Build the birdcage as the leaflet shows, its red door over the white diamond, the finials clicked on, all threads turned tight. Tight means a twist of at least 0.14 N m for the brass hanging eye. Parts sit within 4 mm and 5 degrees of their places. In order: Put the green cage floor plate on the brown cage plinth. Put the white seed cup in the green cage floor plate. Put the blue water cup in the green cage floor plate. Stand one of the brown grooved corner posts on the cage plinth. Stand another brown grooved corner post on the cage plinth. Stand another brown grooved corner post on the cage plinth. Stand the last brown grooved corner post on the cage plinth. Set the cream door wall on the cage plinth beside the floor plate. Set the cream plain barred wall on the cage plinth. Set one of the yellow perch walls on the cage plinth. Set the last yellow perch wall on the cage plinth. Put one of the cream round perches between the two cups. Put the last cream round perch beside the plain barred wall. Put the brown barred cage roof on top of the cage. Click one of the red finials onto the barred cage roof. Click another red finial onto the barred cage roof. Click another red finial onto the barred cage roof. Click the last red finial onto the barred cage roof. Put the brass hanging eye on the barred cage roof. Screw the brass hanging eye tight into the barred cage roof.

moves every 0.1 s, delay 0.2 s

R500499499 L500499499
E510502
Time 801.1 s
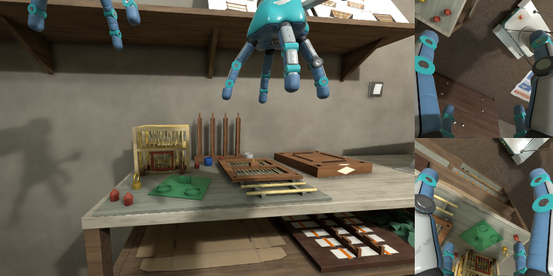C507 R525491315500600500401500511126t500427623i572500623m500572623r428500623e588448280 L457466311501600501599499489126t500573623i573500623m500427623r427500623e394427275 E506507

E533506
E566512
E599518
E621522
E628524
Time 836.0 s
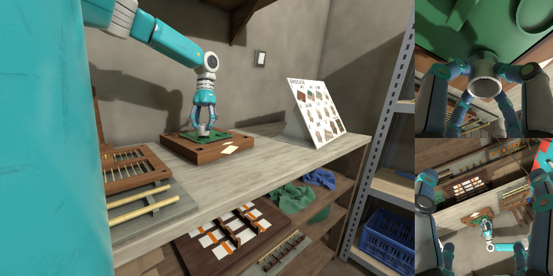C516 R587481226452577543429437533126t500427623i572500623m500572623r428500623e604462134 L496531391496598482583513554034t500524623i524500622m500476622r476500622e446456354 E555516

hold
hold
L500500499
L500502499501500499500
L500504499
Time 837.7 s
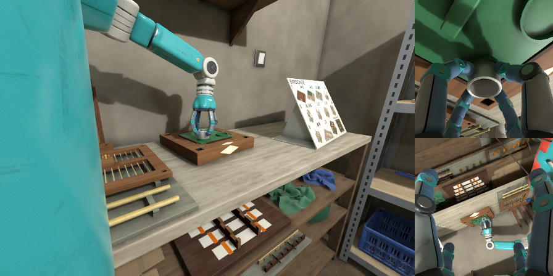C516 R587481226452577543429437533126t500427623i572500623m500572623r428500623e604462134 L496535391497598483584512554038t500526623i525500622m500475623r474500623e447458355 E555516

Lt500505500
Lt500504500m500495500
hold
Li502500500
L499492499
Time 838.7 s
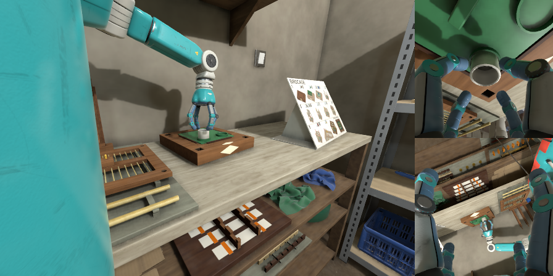C516 R587481226452577543430437533126t500427623i572500623m500572623r428500623e604462134 L493528391496599484585511551053t500533623i534500623m500467623r467500623e440454353 E555516

L453502490504516498500
L453506488503516498500
L452508487503516498500
L452509486503516499500
L452509486503516499500
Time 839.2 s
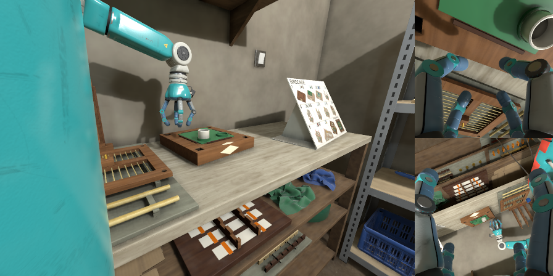C516 R587481226452577543430437533126t500427623i572500623m500572623r428500623e604462134 L469527387497600491597505525053t500533623i534500623m500467623r467500623e416454344 E555516

L453509487503516498500e463504472
L454508487503516498500e465506470
L455508487503516498500e469506469
L460507489503514499500
L468505491502511499500
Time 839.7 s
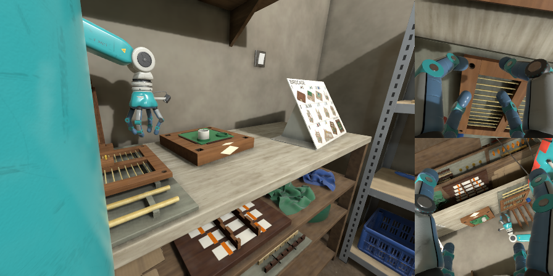C516 R587481226452577543429437533126t500427623i572500623m500572623r428500623e604462134 L446532380498600497600502497053t500533623i534500623m500467623r467500623e400456332 E555516

L479503494501507499500
hold
hold
hold
L500499500
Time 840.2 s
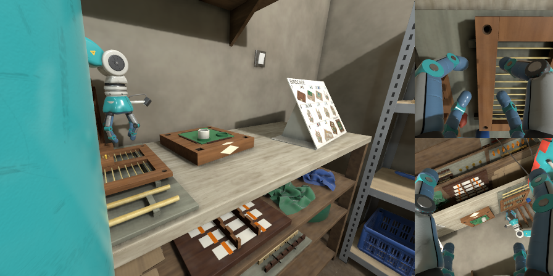C516 R587481226452577543429437533126t500427623i572500623m500572623r428500623e604462135 L431535377500600501598500480053t500533623i534500623m500467623r467500623e391457321 E555516

hold
B494500500
B482500499
B469500500
B457499504
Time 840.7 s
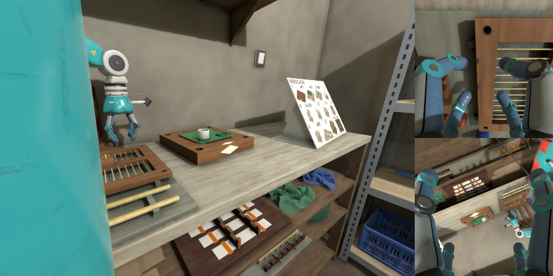C516 R588481226452577542430437533126t500427623i572500623m500572623r428500623e603462134 L431535377499600501598501480053t500533623i534500623m500467623r467500623e390457321 E555516

B449498504
B443498502
B439498501
B439498499
B442498498
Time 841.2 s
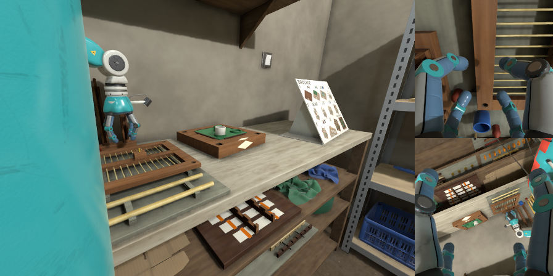C516 R587481226452577542430437533126t500427623i572500623m500572623r428500623e601462132 L431535377500600501598501480053t500533623i534500623m500467623r467500623e388457319 E555516

B447499497
B456499496
B468499496
B481499495
hold
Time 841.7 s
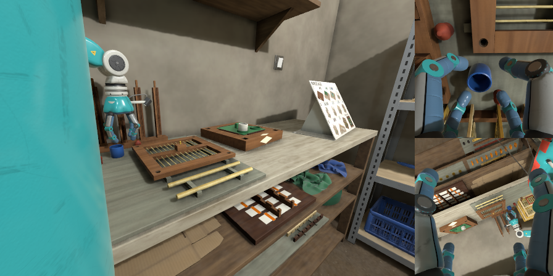C515 R587481226452577543429437533126t500427623i572500623m500572623r428500623e603462134 L432535377500600501598500480053t500533623i534500623m500467623r467500623e391457321 E555516

hold
hold
hold
hold
L499499500
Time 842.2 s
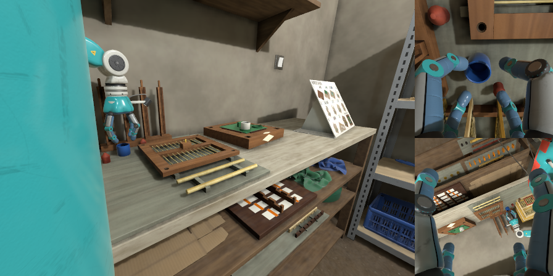C516 R587481226452577543430437533126t500427623i572500623m500572623r428500623e604462134 L432535377500600501598500480053t500533623i534500623m500467623r467500623e391457321 E555516

hold
hold
hold
L496504502500499500500 B500500500
L493510504500498500500
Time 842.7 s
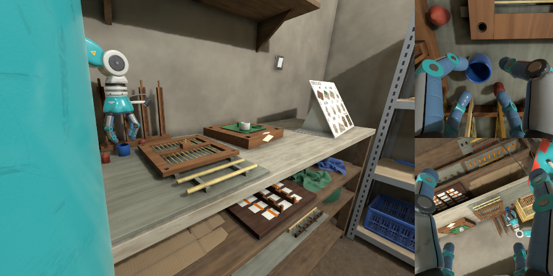C516 R587481226452577543429437533126t500427623i572500623m500572623r428500623e604462135 L431535377500600501598500480053t500533623i534500623m500467623r467500623e391457321 E555516

L494513503
L498514500
L500514499
L500513500
L499508500
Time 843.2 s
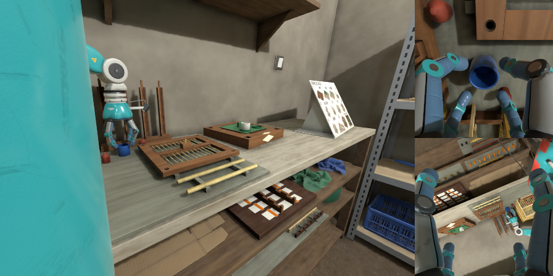C516 R587481226452577543429437533126t500427623i572500623m500572623r428500623e604462134 L430541378500600501598500482053t500533623i534500623m500467623r467500623e393457324 E555516

hold
hold
hold
hold
hold
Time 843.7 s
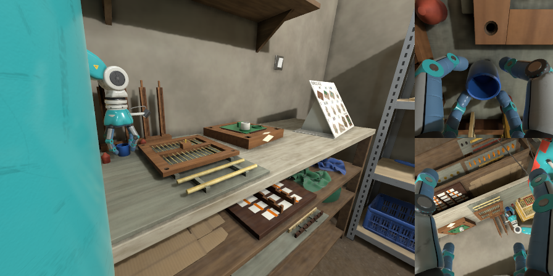C516 R587481226452577543429437533126t500427623i572500623m500572623r428500623e604462135 L429545378500600501598500482053t500533623i534500623m500467623r467500623e394457325 E555516

hold
L500499499
hold
hold
hold
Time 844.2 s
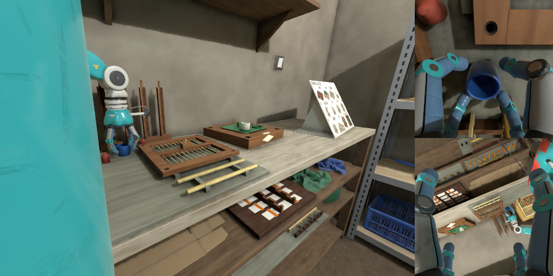C516 R587481226452577543429437533126t500427623i572500623m500572623r428500623e604462134 L430545378500600501598500482053t500533623i534500623m500467623r467500623e394457325 E555516

Lt500495500i496500500m500504500r505500500
hold
Lt500495500
Lt500495500i496500500m500504500r505500500
Lt500495500m500504500r504500500
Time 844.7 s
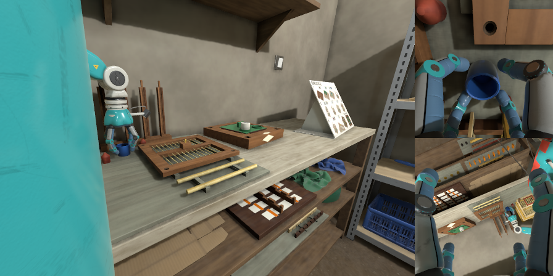C516 R587481226452577543429437533126t500427623i572500623m500572623r428500623e604462134 L430545378500600501598500482046t500529623i531500623m500470623r470500623e394457325 E555516

Lt500495500i496500500m500504500r504500500
Lt500495500m500504500r504500500
Lt500499500i496500501m500499500r504500500
Lr504500500
Lt500498499i499500500m500501500r501500500
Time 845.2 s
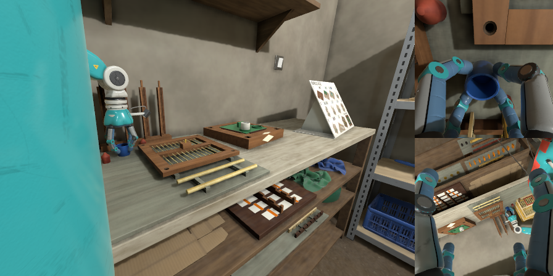C516 R587481226452577543429437533126t500427623i572500623m500572623r428500623e604462134 L430545378500600501598500482037t500523624i527500623m500473623r476500623e394457325 E555516

Lt500492497i493500497m500510497r508500497
Lt500487495i485500493m500517494r515500493
Lt500485493i480500491m500521491r520500490
Lt500486494m500520492
L499494500r518500492
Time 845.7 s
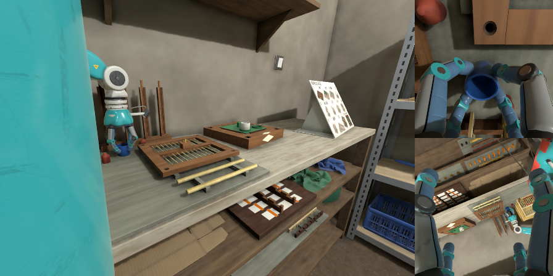C516 R587481226452577543429437533126t500427623i572500623m500572623r428500623e604462134 L430545378500600501598500482034t500522623i525500623m500474623r478500622e394457325 E555516

L499485500r517500492
L500480499e493502491
L500479499
L505481502500502500500
L514483507500507500500
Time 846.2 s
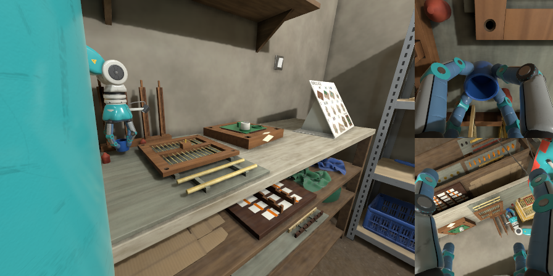C516 R587481226452577543429437533126t500427623i572500623m500572623r428500623e604462135 L430539378500600501598500482034t500522623i525500623m500474623r478500622e391457322 E555516

L524483512500511500500
L532480515500514500500
L536479516500516500500
L537479516500517500500
L538480516500517500500
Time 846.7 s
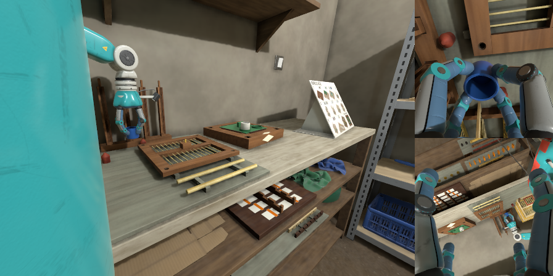C516 R587481226452577543429437533126t500427623i572500623m500572623r428500623e604462134 L441529383500600501593500464034t500522623i525500623m500474623r478500622e398455330 E555516

L539481516500517500500
L541483516500517500500
L541486515500517500500
L541489515500517500500
L540492514501516500500
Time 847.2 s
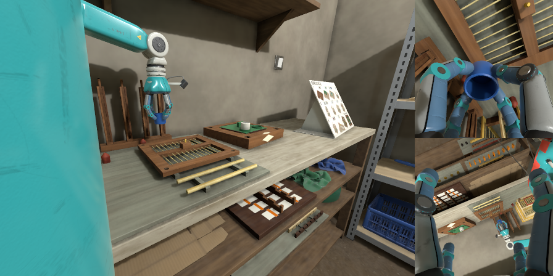C516 R587481226452577543429437533126t500427623i572500623m500572623r428500623e604462134 L461520391500600501579501439034t500522623i525500623m500474623r478500622e411454340 E555516

L536494512501514500500e533497515
L528495509500511500500e528496511
L518495506500507499500e518497506
L507498502
L501499500501501500500i480501491m501519492r517501493
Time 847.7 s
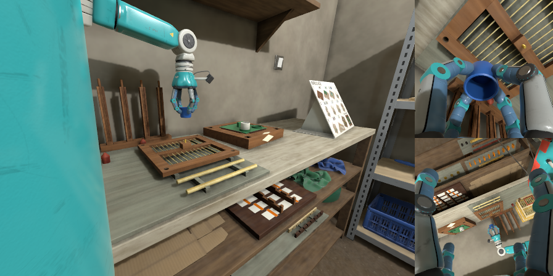C516 R587481226452577543429437533126t500427623i572500623m500572623r428500623e604462134 L482516398500600501558501419034t500522623i525500623m500474623r478500622e430452350 E555516

Li480501491m501519492
Li480501491m501519492r516501493
Li480501491m501519492r517501492 B503500500
Li480501491m501519492r517501492 B512500500
Li480501491m502519492r517501492 B525500500
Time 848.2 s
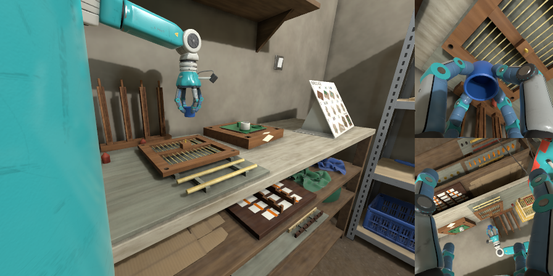C516 R587481226452577543429437533126t500427623i572500623m500572623r428500623e604462135 L483516399500600501557501418034t500522623i525500623m500474623r478500622e431452350 E555516

L502500501499500500500i480501491m502519492r517501492 B536500500
Li480501491m502519492r517501492 B546500500
Li480501491m502519492r517501493 B554500499
Li480501491m502519492r517501493 B559500499
Li480501491m502519492r517501493 B562500499
